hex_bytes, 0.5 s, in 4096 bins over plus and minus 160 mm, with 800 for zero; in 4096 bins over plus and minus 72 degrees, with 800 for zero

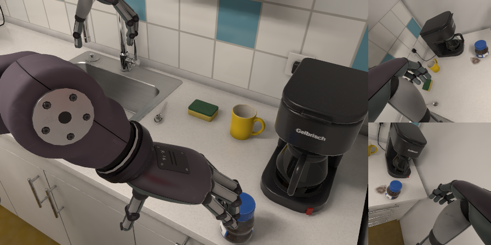R -7 381 272, 0 100 4, 97 -1 24, 114, tips 15 -24 137, 21 109 141, 4 109 141, -13 110 136, -28 111 118. L -180 323 704, 0 100 0, -98 0 -21, 100, tips 15 16 139, 21 -99 141, 4 -100 141, -13 -100 136, -27 -103 121. Camera 709, 1 62 78, 100 -2 0

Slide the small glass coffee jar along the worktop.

87F9A5A987929C289C000800800800800800800800800800800800800800800800A1C61A9E98037FBA3E4B580075281B7FF86280380183E8008008188017FD8207FC
